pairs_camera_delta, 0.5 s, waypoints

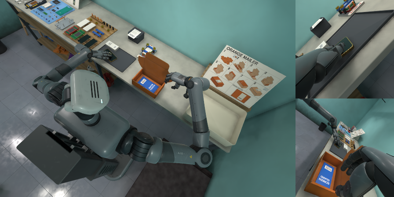R 146 -94 891, -27 25 93, -66 -75 1, 35, tips 17 21 124, 26 73 125, 6 73 125, -15 73 121. L -414 -326 1208, -7 42 91, -74 58 -33, 30, tips 58 -103 74, 33 -143 96, 6 -155 99, -22 -144 97. Base. Camera 1775, 10 -44 -89

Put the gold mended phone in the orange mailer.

R: position x=+0 y=+0 z=+1 grip=+1 thumb thumb_x=+0 thumb_y=+0 thumb_z=+0 index index_x=+0 index_y=+0 index_z=+0 middle middle_x=+0 middle_y=+0 middle_z=+0 ring ring_x=+0 ring_y=-1 ring_z=+0 | L: position x=+14 y=-23 z=-21 rotation rx=-0.9 ry=-0.8 rz=-0.1 grip=-4 thumb thumb_x=+1 thumb_y=+0 thumb_z=+0 index index_x=+0 index_y=+0 index_z=+0 middle middle_x=+0 middle_y=+8 middle_z=+9 ring ring_x=+0 ring_y=+1 ring_z=+1 | base forward=+0 left=+0 turn_left=+0.1
